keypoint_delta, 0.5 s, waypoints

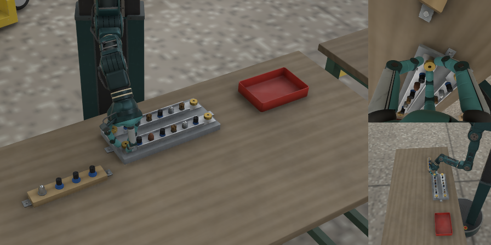R -128 1183 1369, 0 100 0, -46 0 89, 27, tips 0 -23 152, 18 10 153, -19 11 153. Base. Camera 1229, 2 63 78, 100 -4 0

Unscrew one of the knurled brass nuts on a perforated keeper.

R500500500496501525505501476t500511495i484491492m516491492 B500500500
